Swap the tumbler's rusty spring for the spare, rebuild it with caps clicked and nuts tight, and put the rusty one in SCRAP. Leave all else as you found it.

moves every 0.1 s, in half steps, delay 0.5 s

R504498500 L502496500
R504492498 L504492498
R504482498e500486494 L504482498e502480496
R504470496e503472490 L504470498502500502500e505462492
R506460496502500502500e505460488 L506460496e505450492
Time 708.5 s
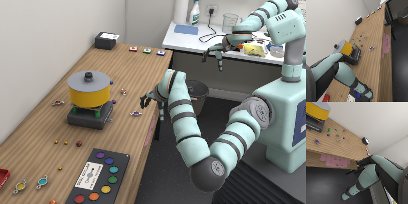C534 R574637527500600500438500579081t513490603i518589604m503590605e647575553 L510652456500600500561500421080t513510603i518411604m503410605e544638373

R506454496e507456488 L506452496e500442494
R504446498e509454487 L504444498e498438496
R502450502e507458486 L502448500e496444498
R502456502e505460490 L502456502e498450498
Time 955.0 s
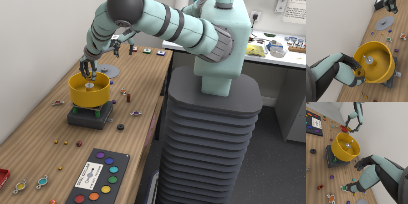C534 R477640549500600500409500459050t513508605i520571605m505570605e530624620 L447640496509599492575488435022t513477604i520443605m505442605e485551427

L502514496
L504512496
L502512498
L502510500
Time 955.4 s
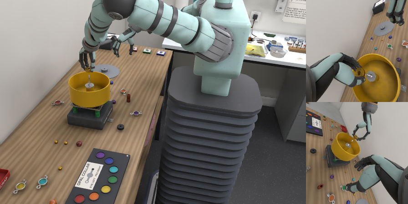C534 R477641549500600500409500459050t513508605i520571605m505570605e530624620 L444641510510599491573487432022t513477604i520443605m505442605e481552440

L502504500
hold
hold
hold
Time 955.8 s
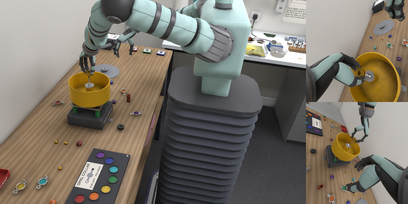C534 R477640549500600500409500459050t513508605i520571605m505570605e529624620 L444645509509599492573487432022t513477604i520443605m505442605e480555441

hold
R502498498
L502498496
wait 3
L504516500
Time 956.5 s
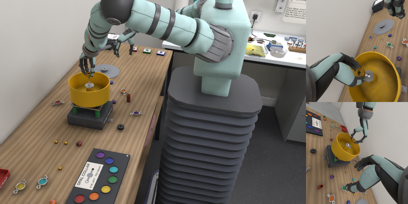C534 R477640549500600500409500459050t513508605i520571605m505570605e529624620 L444646509509599492573488432022t513477604i520443605m505442605e479556442

L504534500
R500498498 L502534500
L502528498
L502520498
L502512498t500489497i499506499m500506498
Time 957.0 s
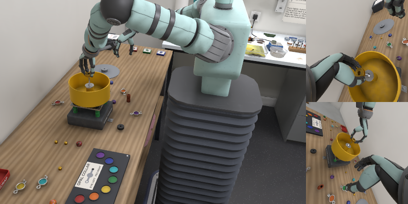C534 R477641549500600500409500459050t513508605i520571605m505570605e529624620 L444646509509599492573488432022t513477604i520443605m505442605e479556441

Lt500496499i500502499m500502499
Lt500501500i500499500m500499500
Lt500501500m500499500
Lt500502500i500498500m500498500
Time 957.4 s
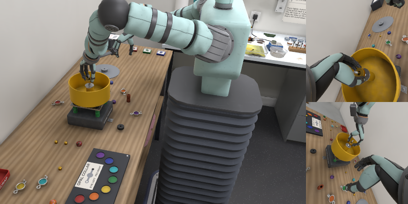C534 R477641548500600500409500459050t513508605i520571605m505570605e529624619 L444654509509599492573487432022t513477604i520443605m505442605e477561442

Lt500502500i500498500m500498500
L504498500t500506500i500495500m500495500
Lm500497500
hold
hold
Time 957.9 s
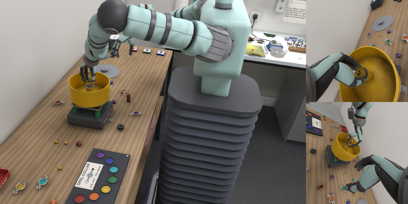C534 R477641548500600500409500459050t513508605i520571605m505570605e529624619 L444656509509599492573488432026t513479604i521441605m506440605e477563442

L502498498500494500500i499500500
L502498498500458500500
L500498498500418500500
L500496500500400502500e496494552
L500496500500398502500t500497500i500502500m500502500
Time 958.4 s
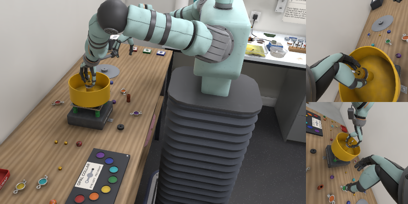C534 R477641548500600500409500459050t513508605i520571605m505570605e529624619 L444656509509599492573488432035t512484604i521436605m506436605e477563443

L500496498498398500500t500495500i500504500m500505500e504484581
L502496498498398500500i500504500
L502494498498398502500t500496500i500504500m500505500
R502496498 L502496498500404500500t500497500i500504500m500505500
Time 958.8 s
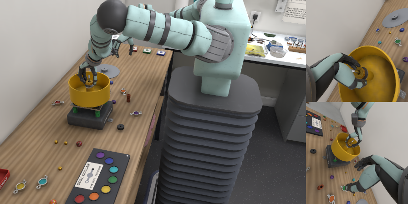C534 R477641548500600500409500459050t513508605i520571605m505570605e529624619 L444656509512599495590487459036t512485604i520436605m506436605e476564445

L502496498500440500500t500497500i500504500m500499500
Lt501500500i500499500m499500500
Lt501495499i500502500m500504499
Lt501490498i499504499m500507498
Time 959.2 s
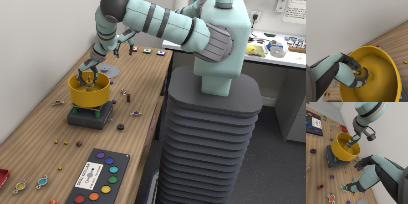C534 R477641549500600500409500459050t513508605i520571605m505570605e529624619 L444656509512599505593487535029t513481604i520440605m506440605e477561461

L502498498500508500500t501489498i499505499
L502498498500546500500i499506499m500507498
L500496498500588500500
L500498500500606500500t499490497
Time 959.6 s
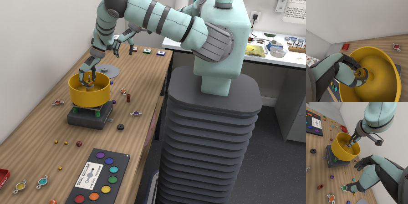C534 R477641549500600500409500459050t513508605i520571605m505570605e529624619 L443656509509599509568487572026t512480604i520442605m505441605e478561470

L502498500500610500500t499489497
L502498500502610500500t499487496i500506498m499507497e496514419
L502498500502608500500t499488497i500505498m499507498
L504498498500602500500t499487497i499506499
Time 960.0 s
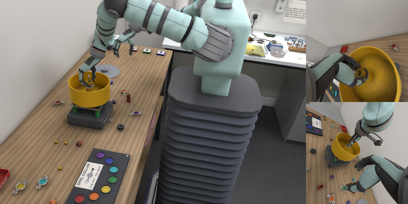C534 R477641549500600499409500459050t513508605i520571605m505570605e529624619 L444656509510599507578488561023t514478604i520443605m506443605e478560467

L504498498500594498500t500485496i499506499m500508498
L502498500502586498500i499507498m500509497e500516474
L502498500502580500500i499508498e495556454
L502498500502578500500t499485496i499507498e496592444
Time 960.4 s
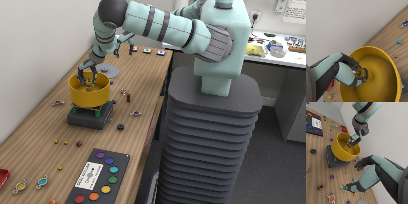C534 R477641548500600500409500459050t513508605i520571605m505570605e529624619 L443656509512599497598488483022t513479604i520444605m505443605e476562450

L502498498500588498500
L502498498500602498500
L504498500500610498500
L504498500500612500500
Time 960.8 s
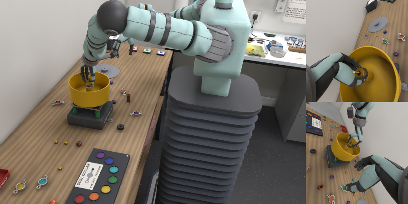C534 R477641549500600500409500459050t513508605i520571605m505570605e529624619 L444656509508599490561487422022t513478604i520444605m505443605e476565441

L504498500500612500500
L506498500500610498500
L506498498500610498500
L504498498498612500500
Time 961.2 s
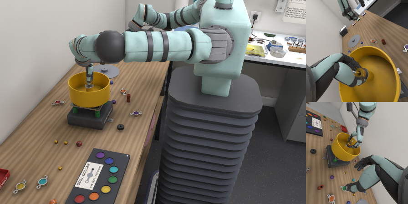C534 R477641548500600500409500460050t513508605i520571605m505570605e529624619 L444656509500599487499487401022t513478604i520444605m505444605e476583433

L504498500498612502500
L506498500498612502500
L506498498498612502500
L504498498498612502500
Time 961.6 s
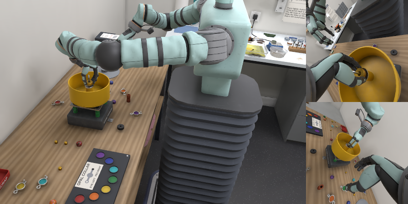C534 R477641548500600500409500459050t513508605i520571605m505570605e529624619 L444656509491599492425488435022t513479604i520444605m505444605e474593446

L502496498498612500500e504498524
L504496500498612500500t499485496i499505499m500506498
L504498500498610502500t499493498i500502499m500503499e501508490
L502498498500610502500t499500500i500500499m500499500
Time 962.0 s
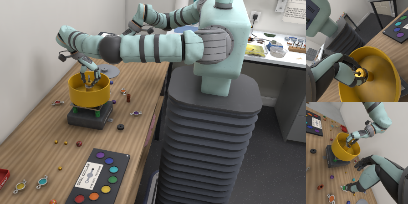C534 R477641548500600500409500459050t513508605i520571605m505570605e529624619 L443656509488599503402488514022t513479605i520445605m505444605e474596462

L504496498500578502500t499501500i500499500e497514480
Lt499502500i500499500m500498500
L504498500498474502500t499501500i500498500m500498500
L504498500500422500500t499503500i500496500m500496500
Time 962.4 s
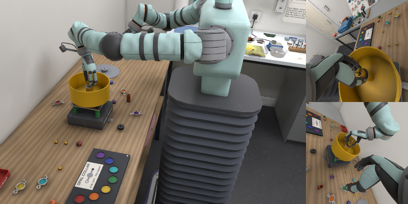C534 R477641549500600500409500459050t513508605i520571605m505570605e529624620 L443656509494599511446488583022t513479605i520444605m505444605e475596466

L504496500500396500500t500505500i500494501m500494500
L502496500500390500500t500504500
L502496500500390500500t500502500i500497500
L504496498500390500500
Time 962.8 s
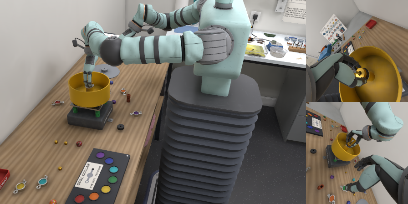C534 R477641548500600500409500459050t513508605i520571605m505570605e529624620 L444656509500599513498487599026t513482605i520443605m505443605e475598462

L504496498500392500500t500499500e498518468
L502498498500392500500
L502498498500392500500
L502498498500392500500
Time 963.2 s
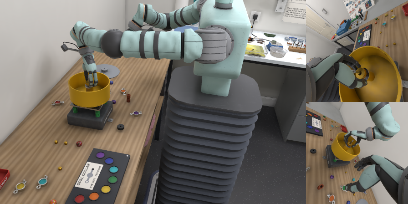C534 R477641549500600500409500459050t513508605i520571605m505570605e529624619 L444656509492599509434488574036t513486605i520437606m505437605e475593468

L500496498500390502500
L500498498502390502500
L502498500502392502500
L502496500502392500500
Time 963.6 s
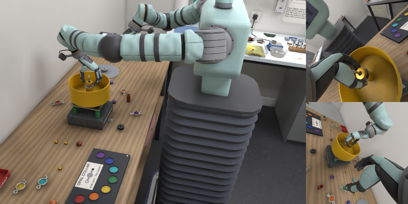C534 R477641549500600500409500459050t513508605i520571605m505570605e529624619 L444656509488599500401488499037t513486605i520436605m505436605e474595461

L502496498502390500500
L500498500500390502500
L502498500500394502500
L504496500502398500500
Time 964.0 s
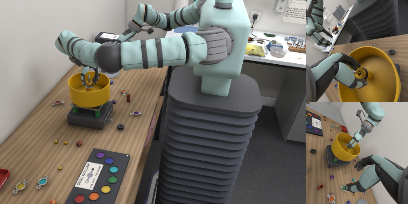C534 R477641548500600500409500459050t513508605i520571605m505570605e529624619 L443656509492599490435487425036t513485605i520436605m505436605e475595443

L504496500502398500500
L502496500500394500500
L500496500500390502500
L500496498500388502500
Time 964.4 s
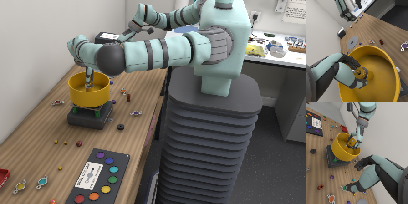C534 R477641548500600500409500459050t513508605i520571605m505570605e529624619 L443656509502599487514486402036t513485605i520436605m505436605e477588431

L500496498500388502500t500494500i500505500m500505500e489480567
L500496498500388502500
L502496498498388500500t500494500m500505500
L504498498498388500500t500494500i500504500m500505500
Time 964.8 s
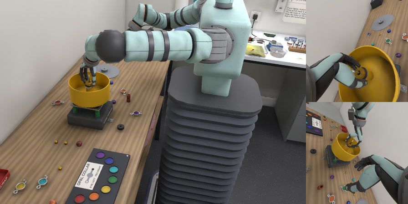C534 R477641548500600500409500459050t513508605i520571605m505570605e529624619 L444656509511599492580487441036t513485605i520436605m505436605e476580433

L504496498498414500500t500499500i500504500m500505500
L504496498498460500500i500504500m500505500
Lt502494499i500501500m500502499
Lt502487497i499503499m500504498
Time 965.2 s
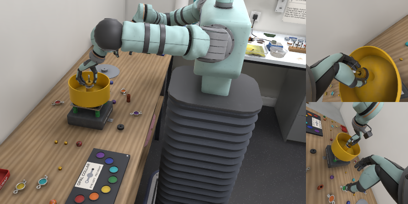C534 R477640548500600500409500459050t513508605i520571605m505570605e530624619 L443656509512599504597488521029t513481605i520439605m505439605e474576446

Lt503482495i499506498m500507497
L502498500500524500500t503481494i499507498
L500498500500570500500i499508498m500508497
L500498500500600498500t502483495
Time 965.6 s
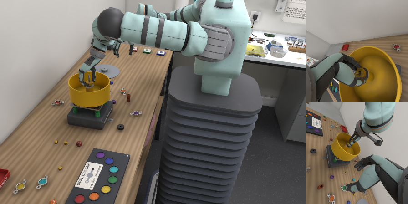C534 R477641549500600500409500459050t513508605i520571605m505570605e530624619 L443656509508599509568488572025t511480605i520443605m505443606e474574459

L500498500500608498500e502522422
L500498500502610500500
L502498502502612500500
L504498502500612500500e512510443
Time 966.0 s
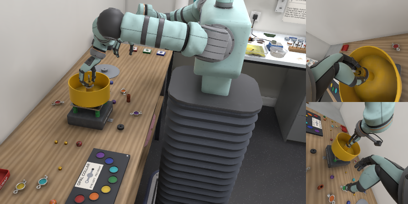C534 R477641549500600500409500459050t513508605i520571605m505570605e530624619 L444656509509599508573488567022t512477604i520442605m505443605e474574458

L504498502500610500500
L504498502500608498500
L504498502500604500500
L506498502500602500500
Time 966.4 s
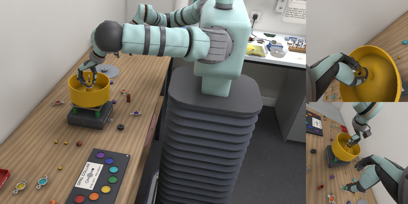C534 R477641548500600500409500460050t513508605i520571605m505570605e529625619 L444656509512599499599488494021t513477604i520442605m505444605e474579441

L506498500500606500500
L506498500500612500500
L506498500500612500500
L508498501500612500500
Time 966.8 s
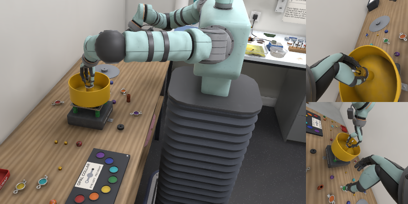C534 R477641548500600500409500459050t513508605i520571605m505570605e529624619 L443656509508599490561487422021t513477605i520442605m505444605e476580431

L508498499500612500500
L506498498500612500500
L506498496498612500500
L506498496498612502500e501496590
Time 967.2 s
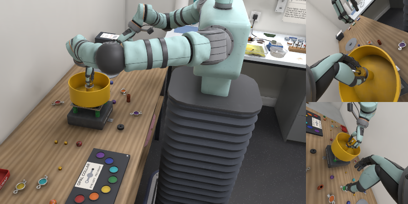C534 R477641548500600500409500459050t513508605i520571605m505570605e529624620 L443656509498599487486487402021t513477605i520442605m505444605e476591433

L506498496498610502500
L504496494498610502500t500482495
L502496494498612504500
L502498494498612504500
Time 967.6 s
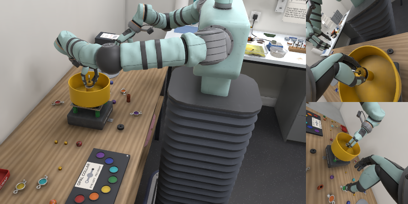C534 R476641548500600500409500459050t513508605i520571605m505570605e529624620 L443656509490599495417489446021t512477605i520443605m505444605e474597448

L502498494498610502500
L500496496498610502500t500489497i499504499m500503499e500500494
L498496496500612504500t500498500i500501500m500501500e495498480
L500496496500594502500t500501500i500499500m500499500
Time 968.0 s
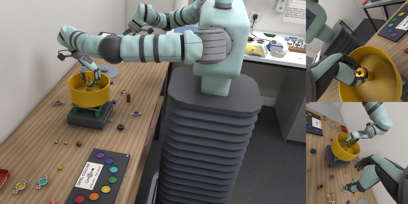C534 R477641549500600500409500459050t513508605i520571605m505570605e529624619 L444656509489599505404489526021t513478605i520443605m505445605e475597464

L500496496498550502500t500502500i500499500m500499500
L500498498500496502500t500502500i500498500m500498500
L502498500500440500500t500502500i500497500m500497500
L502498500500402500500t500506499i500494500m500494500
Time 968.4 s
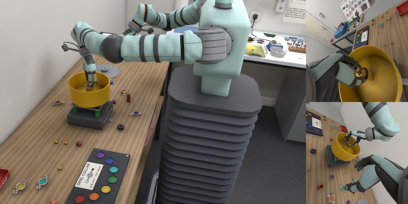C534 R477641549500600500409500459050t513508605i520571605m505570605e529624619 L444657509496599511457488589021t512478605i520443605m505445605e475597466

L504496500500390502500t500505499i500496500m500494500
L504494500500390502500t500503500
L504494498502390500500
L504496498502390500500t501500500
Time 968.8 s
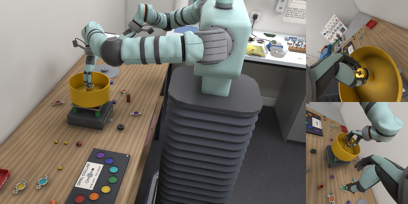C534 R477641548500600500409500459050t513508605i520571605m505570605e529624619 L444657509499599512494488599026t512481605i520441605m505443605e475598463

L502498498500392500500e499522458
L502498498500390500500
L502498498500390500500
L502496498502390500500
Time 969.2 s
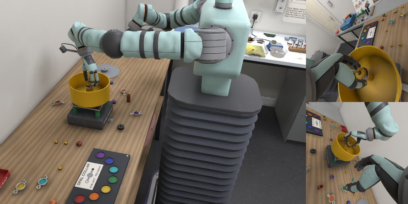C534 R477641549500600499409500459050t513508605i520571605m505570605e529624619 L444657509490599507425488565036t512486604i520437605m505437605e475594468

L502498500502392500500
L500498498502392500500
L500496498502390502500
L500498498500390502500
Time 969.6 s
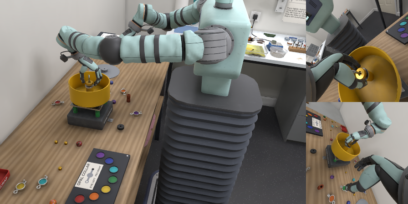C534 R477641549500600500409500459050t513508605i520571605m505570605e529624619 L444657509488599498402488486037t513486604i520436605m505436605e474596459

L502498500500390502500
L502496500502392502500
L502496500502394500500
L502496500502394500500
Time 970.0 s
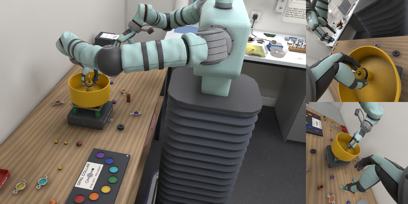C534 R477641548500600500409500459050t513508605i520571605m505570605e529624619 L444656509494599489445487417037t513486604i520436605m505436605e475596440

L502496500502392500500
L502496500502390500500
L500496500500390502500e486486553
L500498498498388502500t500496500i500504500m500504500
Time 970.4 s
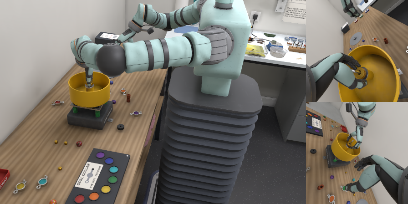C534 R477641548500600500409500459050t513508605i520571605m505570605e529624619 L443657509503599487526487404037t513486604i520436605m505436605e477588429

L502496498500388500500t500495500i500505500m500505500
L502496498500388500500t500495500i500505500m500505500
L502498498498388500500t500496500i500505500m500505500
L504496498496402500500t500496500i500505500m500505500
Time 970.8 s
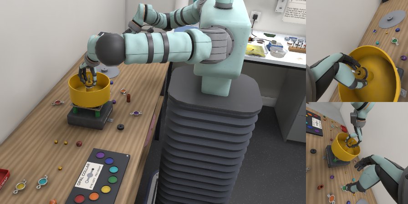C534 R477641548500600500409500459050t513508605i520571605m505570605e529624619 L444656509512599495588487453037t513486604i520436605m505436605e476582433

L504494498498446500500t500496500i500505500m500502500
Lt500499500i499501500
Lt501493498i498504499m500505498
Lt502486497i498507498m500508497
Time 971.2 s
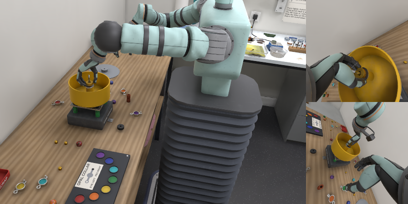C534 R477641548500600500409500459050t513508605i520571605m505570605e529624619 L443657509512599506593487535028t513482604i520441605m505441605e473579448

L504498500500512500500t502485496i499508497
L502498500500554500500t501490497i499506498m500504498
L502498500500594500500
L502498500500608500500t501490497i499507498m500505498e504520422
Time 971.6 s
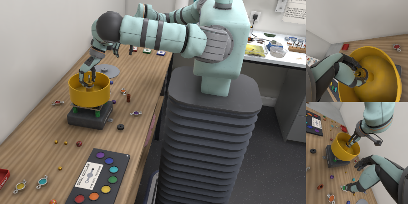C534 R477641549500600500409500459050t513508605i520571605m505570605e529624619 L443656509508599509568488572025t512480605i521443606m505442606e473576457

L502496500500610500500t501491498m500505499
L504496500500610500500t500489497i499508498
L504498500502612498500t500487497m500506498
L504498500502612498500t500486497i499509498
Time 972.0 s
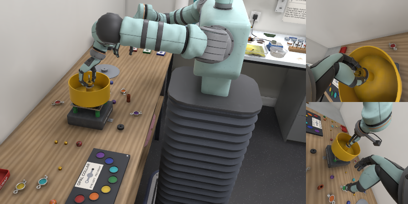C534 R477641549500600500409500459050t513508605i520571605m505570605e529624620 L443657509510599507580488558022t513479604i520443605m505444605e473577454

L504498500502610500500m500507498
L504498500500606500500
L504498500500606500500
L504498500500608498500
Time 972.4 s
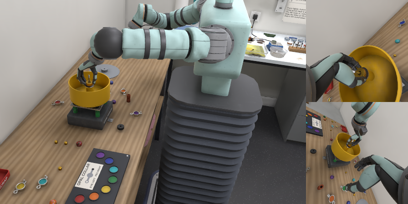C534 R477641548500600500409500459050t513508605i520571605m505570605e530624619 L443657509512599497597488479023t514479604i520443605m505443605e475582437

L504498498500608496500
L504498498502610498500
L506498498502612500500
L506498498500612500500
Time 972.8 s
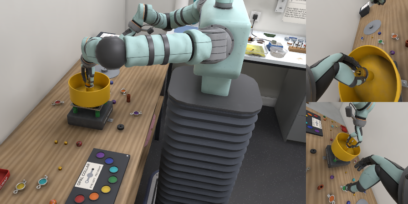C534 R477641548500600500409500459050t513508605i520571605m505570605e530624619 L443657509506599488549487414022t513478604i520443605m505443605e477584430

L504498498498610500500
L504498496498610502500
L504498496500610502500e498496588
L504498496498610502500
